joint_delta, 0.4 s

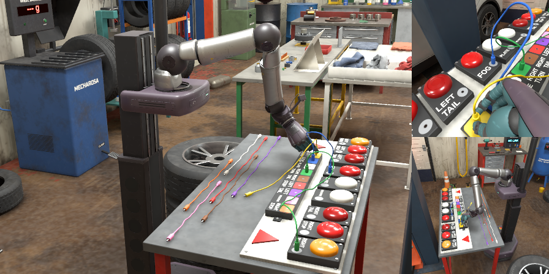R joints -10 76 33 98 55 -67 28, 555 229 63, 56 35 -75, 42 -90 -11, 0, tips 11 36 124, 17 58 125, 7 45 63, -10 43 56, -22 42 51. Torso joints 877. Base. Camera 877 -1640 764, -37 87 -33, 92 38 -2

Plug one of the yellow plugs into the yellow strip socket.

R486522496480499477491500t504518493i502484494m500500500r500500500l501499501 B500500500
